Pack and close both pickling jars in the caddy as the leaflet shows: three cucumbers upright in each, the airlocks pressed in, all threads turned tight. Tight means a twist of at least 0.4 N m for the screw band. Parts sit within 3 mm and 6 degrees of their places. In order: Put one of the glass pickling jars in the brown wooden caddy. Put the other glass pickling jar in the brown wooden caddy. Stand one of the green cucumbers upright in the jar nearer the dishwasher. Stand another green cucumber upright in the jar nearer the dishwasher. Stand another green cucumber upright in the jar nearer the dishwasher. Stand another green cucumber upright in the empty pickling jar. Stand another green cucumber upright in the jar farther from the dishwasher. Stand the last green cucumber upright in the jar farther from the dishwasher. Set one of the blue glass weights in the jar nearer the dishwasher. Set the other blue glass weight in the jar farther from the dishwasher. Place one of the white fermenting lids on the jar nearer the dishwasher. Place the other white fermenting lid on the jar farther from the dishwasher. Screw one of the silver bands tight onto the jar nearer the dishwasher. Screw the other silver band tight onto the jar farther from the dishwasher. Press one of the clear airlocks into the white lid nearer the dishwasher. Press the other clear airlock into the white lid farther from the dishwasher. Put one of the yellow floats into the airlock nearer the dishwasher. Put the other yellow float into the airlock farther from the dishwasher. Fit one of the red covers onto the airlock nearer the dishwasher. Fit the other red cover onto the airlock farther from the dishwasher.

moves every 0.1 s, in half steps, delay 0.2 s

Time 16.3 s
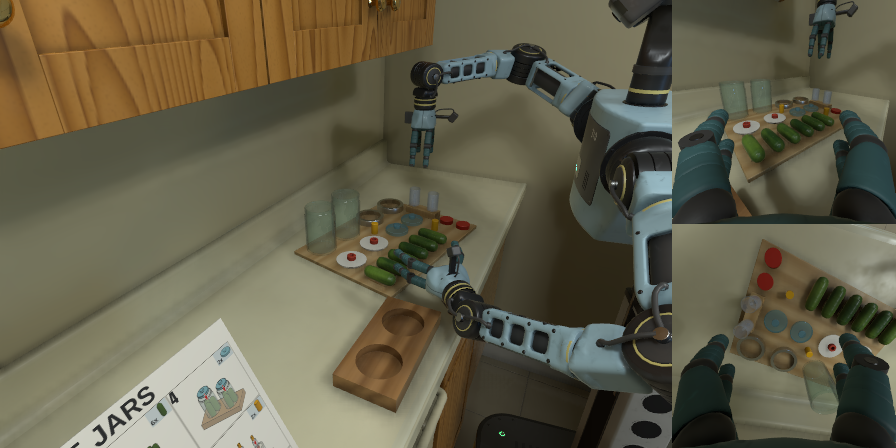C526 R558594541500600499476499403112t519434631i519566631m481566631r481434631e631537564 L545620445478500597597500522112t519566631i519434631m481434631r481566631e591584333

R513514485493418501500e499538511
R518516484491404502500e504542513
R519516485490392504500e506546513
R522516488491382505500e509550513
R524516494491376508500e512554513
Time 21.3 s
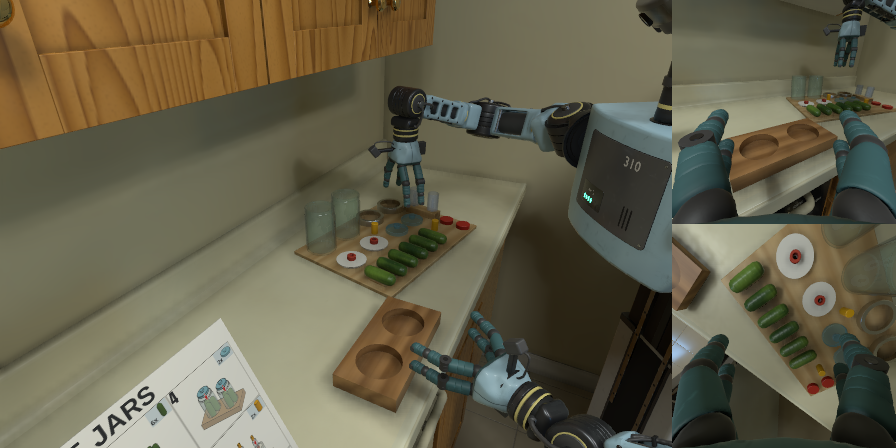C526 R538602494500600500471500596112t519434631i519566631m481566631r481434631e599568534 L542620380446500584584500554112t519566631i519434631m481434631r481566631e623584289

hold
hold
hold
hold
hold
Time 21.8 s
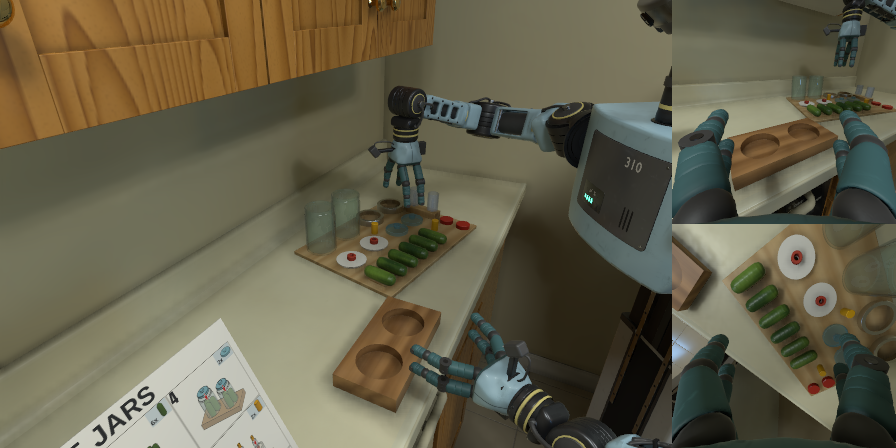C526 R538601494500600500471500596112t519434631i519566631m481566631r481434631e599568534 L542620379446500584584500554112t519566631i519434631m481434631r481566631e623584289

hold
hold
R477500507
R450502516500500504500t500505500i500495500m500495500r500505500
R417506525497498510500
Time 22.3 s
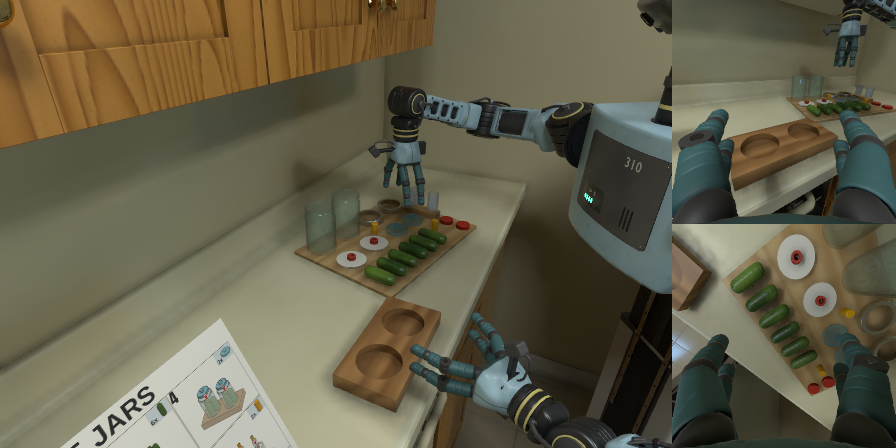C526 R537601494500600500471500596112t519434631i519566631m481566631r481434631e599568534 L542620379446500584584500554112t519566631i519434631m481434631r481566631e623584289

R394508531495496515500t500505500
R378510535495496519500t500504500i500496500m500496500r500504500
R373510537494496522500t500507501i500490502m500490502r500510502
R373510539494496522500t500501500i500498500m500498500r500502500
R373512539495494524500t500507501i500489502m500489502r500511502
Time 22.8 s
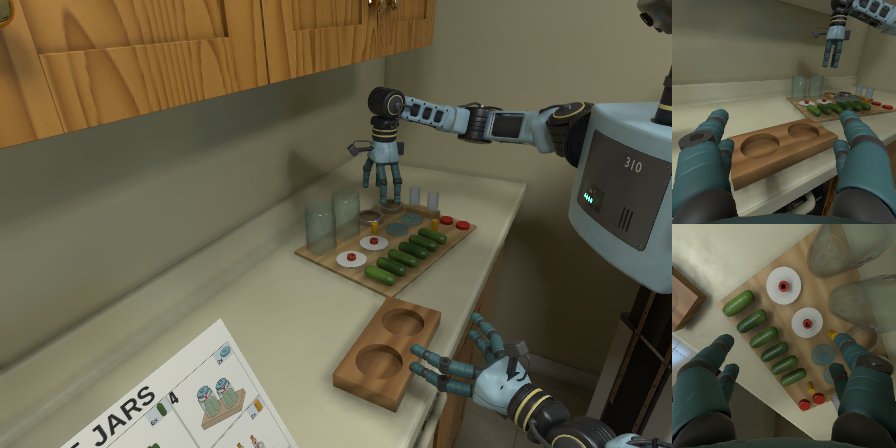C526 R516603500492600497469501595099t519443632i519558632m481558632r481442632e589571528 L542620379446500584584500554112t519566631i519434631m481434631r481566631e623584289

R373514539495494524500t500498499i500503499m500503499r500497499
R379516537496496523500m500503499r500497499
R394518532497498519500
R414520527499498513500
R442524517
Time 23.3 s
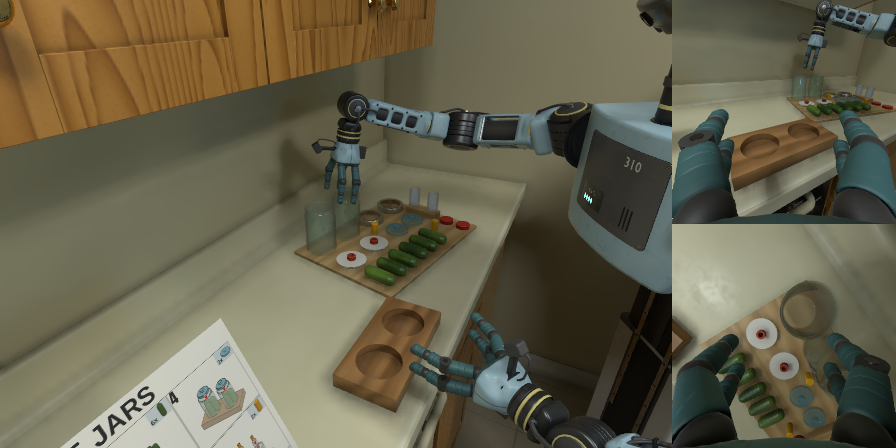C526 R491606507480598491466502594099t519443631i519557632m481557632r481443632e576571518 L542620379446500584584500554112t519566631i519434631m481434631r481566631e623584289

R468528511
R489522505502500506500
hold
hold
hold
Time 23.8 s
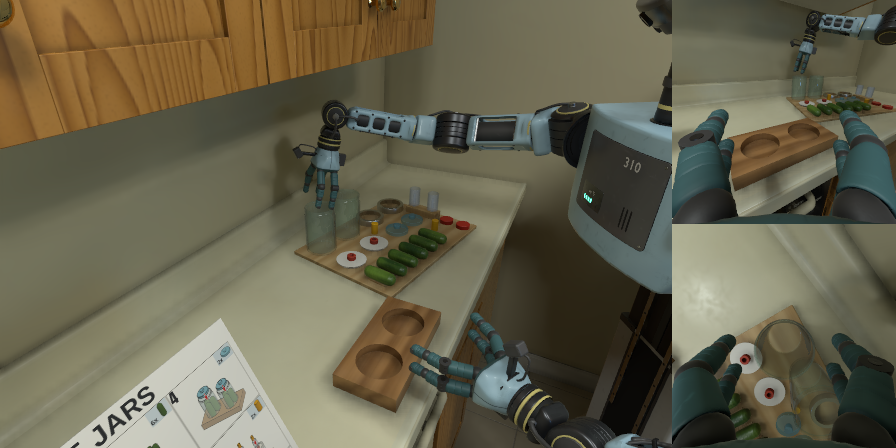C526 R483611509476597491466500594100t519442631i519558631m481557631r481443631e572571513 L542620379446500584584500554112t519566631i519434631m481434631r481566631e623584289

hold
hold
hold
R504514500
R507530501
R507546501
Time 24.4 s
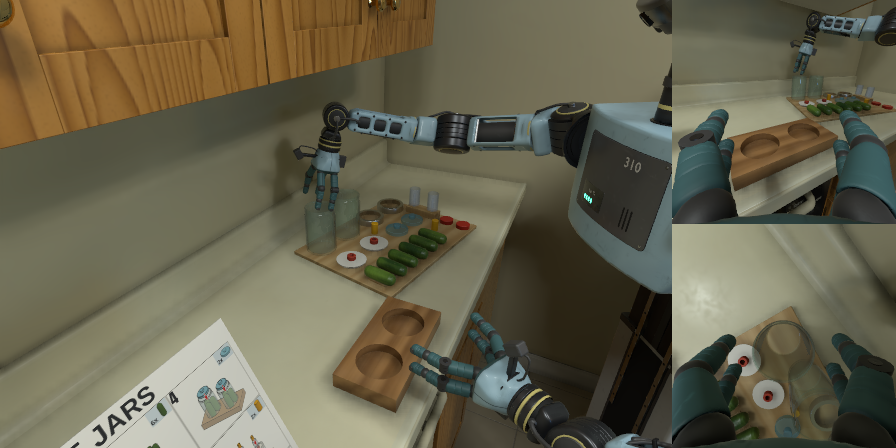C526 R483611509475597491466500594100t519442631i519558631m481557631r481443631e572571514 L542620379446500584584500554112t519566631i519434631m481434631r481566631e623584289

R504552500
R504552500
R502546499
R504536500
R502524499500500500500
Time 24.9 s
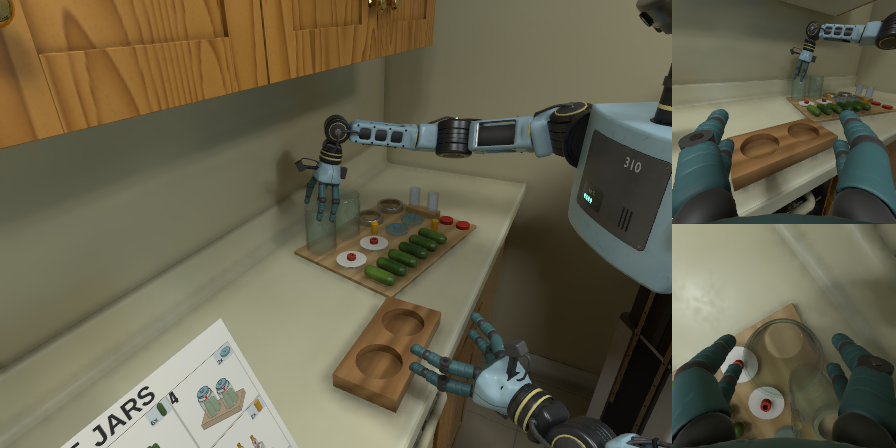C526 R484621510476597491466500594100t519442631i519558631m481557631r481443631e574575514 L542620379446500584584500554112t519566631i519434631m481434631r481566631e623584289

R504514500
hold
hold
Rt500507501i500495500m500495500r500505500
R502498499t500513501i500489500m500489500r500511500
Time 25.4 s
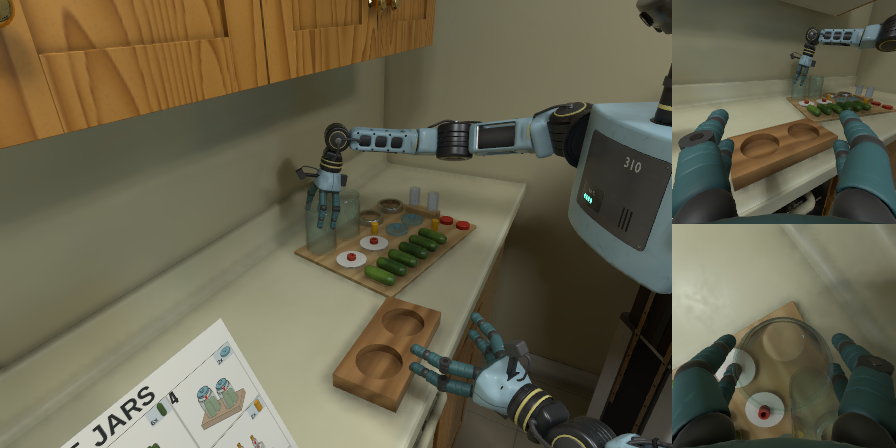C526 R484625510476597491466500594100t519442631i519558631m481557631r481443631e574576514 L542620379446500584584500554112t519566631i519434631m481434631r481566631e623584289

Rt500512500i500489500m500489500r500511500
Rt500510499i500489499m500489499r500511499
Rt500499500i500501500m500501500r500499500
Rt500502501i500495501m500494501r500505501
Rt500510500i500485500m500483500r500516500
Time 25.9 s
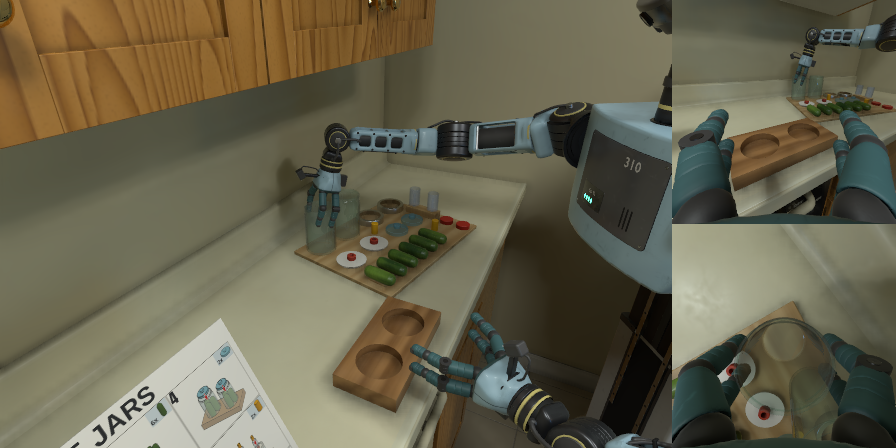C526 R484625510476597491466500594077t519454631i519547631m481547631r481453631e574576514 L542620379446500584584500554112t519566631i519434631m481434631r481566631e623584289

Rt500517499i500474498m500474498r500526498
Ri500477498
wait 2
R504478498
R504458494
R509446475
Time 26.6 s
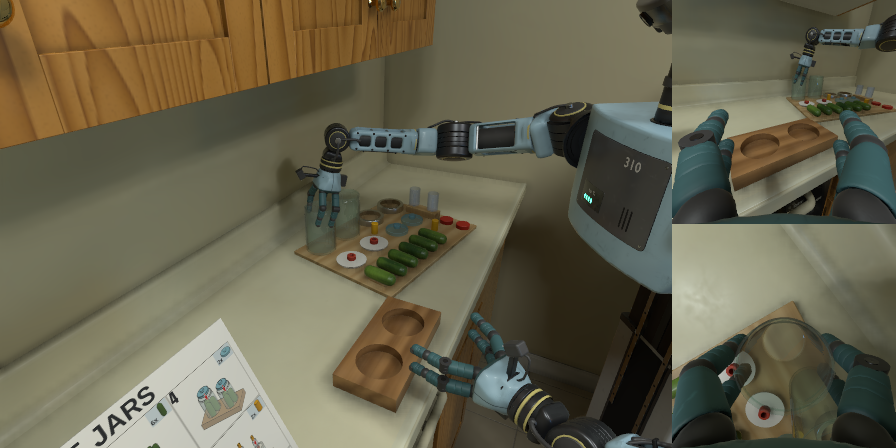C526 R484624510476597491466500594073t519456631i519545632m481545632r481455632e574576514 L542620379446500584584500554112t519566631i519434631m481434631r481566631e623584289

R518448449500498500500
R527454418500496500500
R533460391500492500500
R539466374500490500500
R540470365497488499500
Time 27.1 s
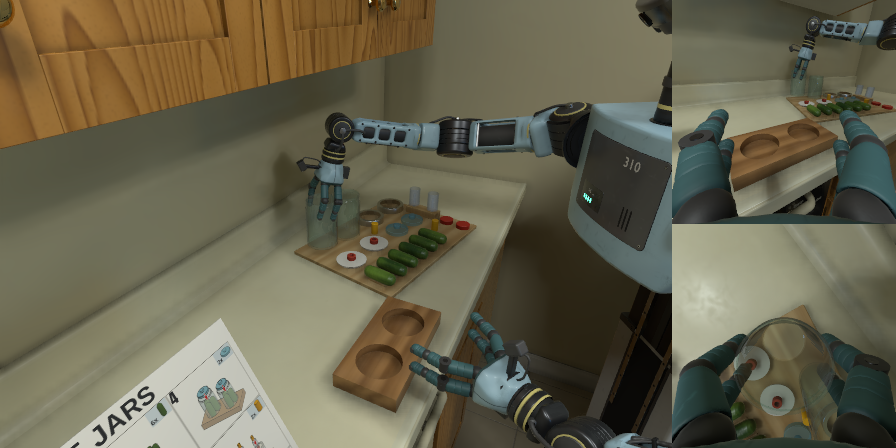C526 R487615496476597491463499593073t519456631i519545632m481545632r481455632e575575515 L542620379446500584584500554112t519566631i519434631m481434631r481566631e623584289

R541474362497486499500
R541476362497486499500
R543478362499486498500
R543478362499486498500e472512458
R542480360499486498500
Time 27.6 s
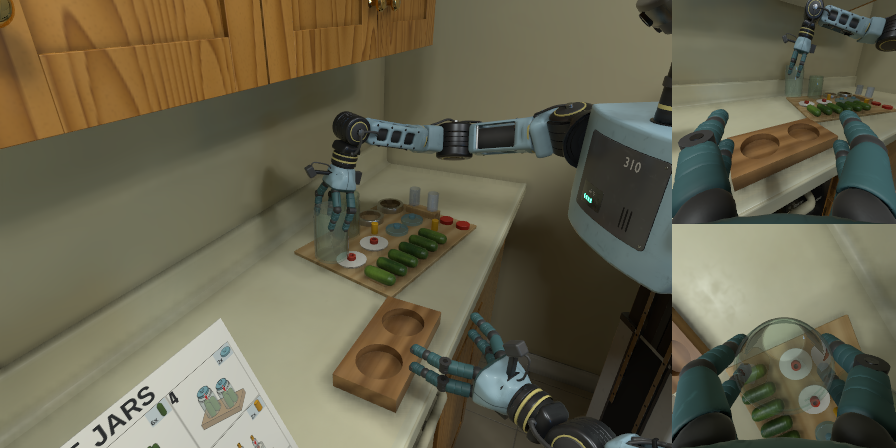C526 R494610472476597489456499590073t519456631i519545632m481545632r481455632e573576513 L542620379446500584584500554112t519566631i519434631m481434631r481566631e623584289

R542482360498486501500
R541484362498486501500
R543486362498484501500
R542488364500484500500
R541492362500486500500
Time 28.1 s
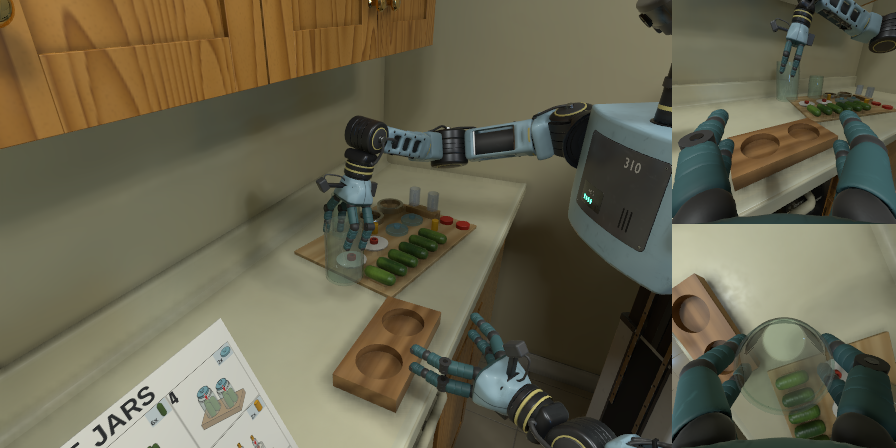C526 R503607441478597487447500585073t519456631i519545632m481545632r481455632e566578502 L542620379446500584584500554112t519566631i519434631m481434631r481566631e623584289

R542494364500486500500
R542498364498486501500
R542504364497486499500e479506407
R541510367498488501500
R538522376498490501500
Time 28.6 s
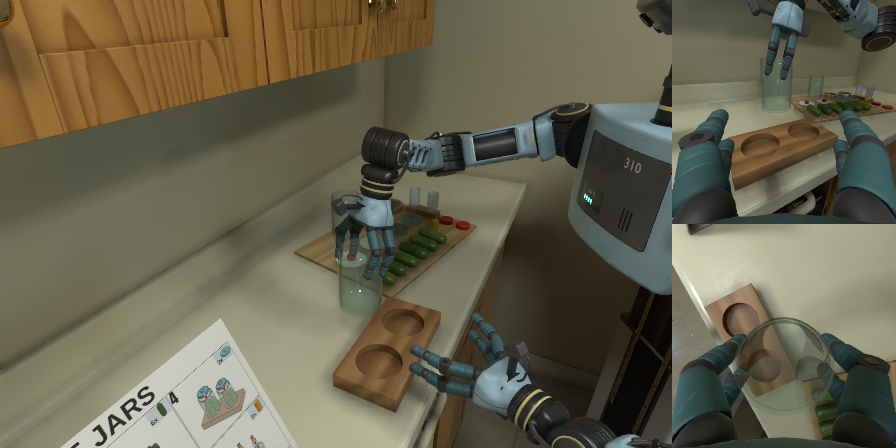C526 R510607416479597485439499580073t519456631i519545632m481545632r481455632e560578486 L542620379446500584584500554112t519566631i519434631m481434631r481566631e623584289

R534532393498492501500
R526542427
R516546461
R507534486
R504520498
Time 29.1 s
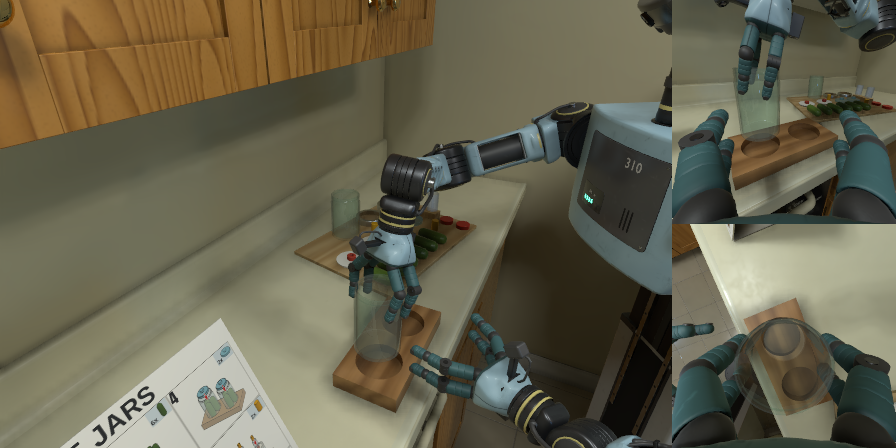C526 R515614395480597484436500576073t519456631i519545632m481545632r481455632e559580471 L542620378446500584584500554112t519566631i519434631m481434631r481566631e623584289

hold
hold
hold
hold
hold
hold
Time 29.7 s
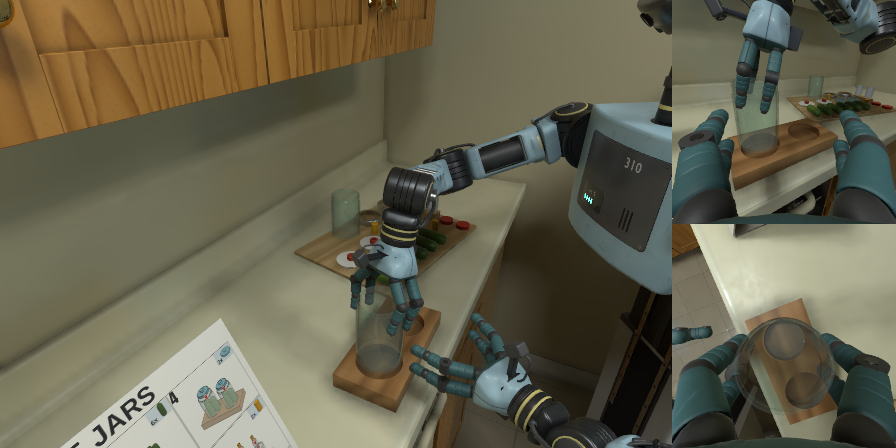C526 R516617395480597483435500576073t519456631i519545632m481545632r481455632e560581471 L542620379446500584584500554112t519566631i519434631m481434631r481566631e623584289

hold
R503496503
hold
R503500503502500499500
R502506506504500498500
R502510506
R502512504
R503512503502500499500
R503512503
R503512503
